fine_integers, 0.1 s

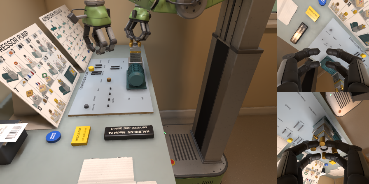R 358 -43 997, 17 22 -96, -78 62 0, 13, tips 19 -16 131, 18 14 131, -18 13 130, -18 -12 130. L 491 238 1049, 0 0 -100, 65 -76 0, 15, tips 19 15 131, 18 -16 131, -18 -15 130, -18 15 130. Base. Camera 389 846 1278, -4 -83 -55, -100 5 0
35818,-4279,99676,-12566,25948,1798,1325,1870,-1571,13089,1842,1354,13098,-1842,1276,13050,-1842,-1243,13028,49054,23806,104861,-29473,-10842,-5,1488,1860,1538,13084,1842,-1550,13080,-1842,-1528,13045,-1842,1485,13034,0,0,0

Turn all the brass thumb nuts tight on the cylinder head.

35845,-4303,99610,-12469,25997,1778,1454,1869,-1672,13059,1842,1414,13043,-1842,773,13049,-1842,-792,13028,49031,23827,104867,-29478,-10845,-4,1488,1859,1521,13072,1842,-1561,13096,-1842,-1453,13043,-1842,1509,13047,3,-2,0
